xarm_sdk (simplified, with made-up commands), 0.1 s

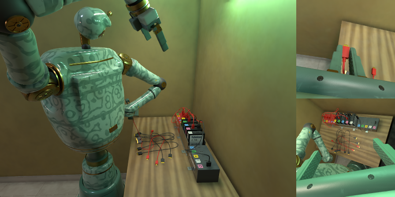R 368 22 689, 11 62 -78, 80 -52 -29, 110. L -12 393 160, -38 75 -54, 89 46 1, 15. Base. Camera 645 -542 700, -46 82 -34, 88 48 -2
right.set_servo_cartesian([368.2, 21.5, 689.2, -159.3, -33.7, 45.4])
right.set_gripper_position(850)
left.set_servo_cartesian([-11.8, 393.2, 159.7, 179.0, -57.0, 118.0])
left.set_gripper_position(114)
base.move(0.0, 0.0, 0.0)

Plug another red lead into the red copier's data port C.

right.set_servo_cartesian([368.9, 21.1, 689.0, -159.3, -33.8, 45.4])
left.set_servo_cartesian([-11.3, 393.4, 183.6, 179.1, -57.0, 118.0])
left.set_gripper_position(0)
